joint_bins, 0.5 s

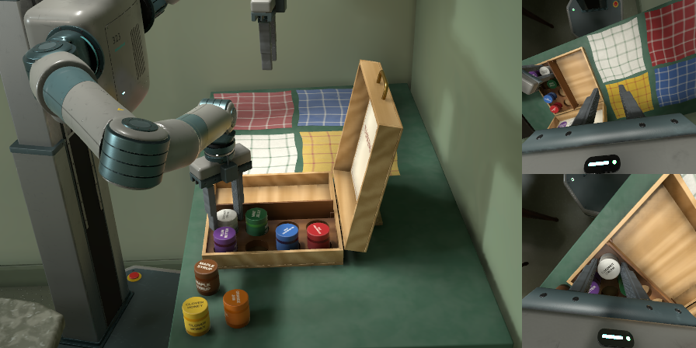R joints 94 49 -113 138 -104 75 -48, 408 -221 854, 0 0 -100, 67 74 0, 55. L joints 122 30 -100 122 117 -81 90, 448 89 1108, 0 -1 -100, -5 100 -1, 47. Torso joints 687. Base. Camera 829 -1424 1751, -23 82 -52, 97 23 -5

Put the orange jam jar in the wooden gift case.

136 130 133 131 140 132 126 109 128 128 128 128 128 128 128 93 128 128 128 128
